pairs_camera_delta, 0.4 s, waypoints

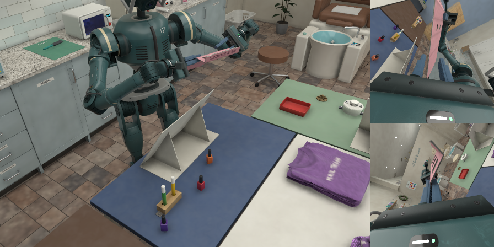R 49 -250 1215, 83 -34 44, 36 93 4, 2. L 154 -320 1386, -72 59 -38, -61 -79 -6, 32. Base. Camera 1841, -2 -81 -59

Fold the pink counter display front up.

R: position x=+0 y=+0 z=+0 grip=-2 | L: position x=-21 y=-7 z=+39 rotation rx=-7.5 ry=+6.0 rz=-9.4 | base forward=+0 left=+0 turn_left=+0.0
